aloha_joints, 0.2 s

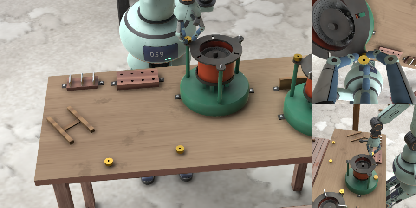R joints -18 -7 133 -3 47 126, 276 88 237, 0 0 -100, -28 -96 0, 29, tips 0 -23 146, 22 3 145, -15 17 145. Torso joints 278. Base. Camera 1838 -93 1289, -75 2 -66, 8 100 -5
[-0.309, -0.128, 2.329, -0.058, 0.818, 2.204, 0.21, 0.000, -0.023, 0.146, 0.022, 0.003, 0.145, -0.015, 0.017, 0.145, 0.278, 0.000, 0.000, 0.000]

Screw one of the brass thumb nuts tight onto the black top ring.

[-0.310, -0.163, 2.287, -0.055, 0.895, 2.159, 0.32, 0.000, -0.031, 0.146, 0.028, 0.014, 0.146, -0.025, 0.017, 0.146, 0.278, 0.000, 0.000, 0.000]
